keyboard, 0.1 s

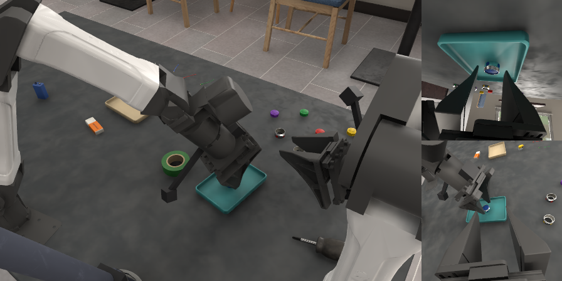R 128 446 468, -75 40 52, 59 7 80, 45. L 17 557 495, 51 82 25, -45 0 90, 42. Camera 580, -3 67 74, 100 4 0

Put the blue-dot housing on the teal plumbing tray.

R> x1 L> a5 r8 s1
